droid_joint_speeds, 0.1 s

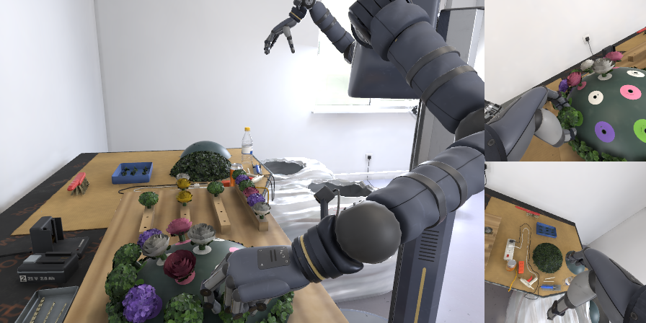R joints 68 77 -28 114 81 -98 30, 456 -393 604, 0 0 -100, 100 0 0, 96, tips 15 -12 123, 21 106 124, 4 106 125, -13 107 122, -28 104 102. L joints -42 26 51 82 103 -41 -53, 228 635 155, 38 -11 -92, -85 -43 -30, 38, tips 15 -19 124, 24 -72 125, 7 -72 125, -10 -42 56, -22 -42 51. Torso joints 837. Base. Camera 72 1004 471, 36 -90 -24, -93 -37 1

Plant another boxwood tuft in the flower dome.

[0.00, 0.00, 0.00, 0.00, 0.00, 0.00, 0.00, 0.00, 0.000, 0.000, 0.000, 0.000, 0.000, 0.000, 0.000, 0.000, 0.000, 0.000, 0.000, 0.000, 0.000, 0.000, 0.000, 0.00, 0.00, 0.00, 0.00, 0.00, 0.00, 0.00, 0.61, 0.000, 0.040, 0.000, -0.001, -0.022, 0.002, -0.002, -0.022, 0.002, 0.001, 0.010, 0.003, 0.000, 0.000, 0.000, 0.000, 0.000, 0.000, 0.00]
